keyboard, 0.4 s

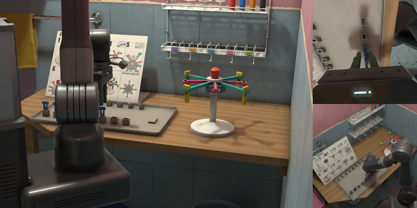R -192 521 1617, 0 100 1, -26 1 -97, 24. Base. Camera 609, 0 31 95, 100 -1 0

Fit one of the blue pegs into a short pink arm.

> f18 x24
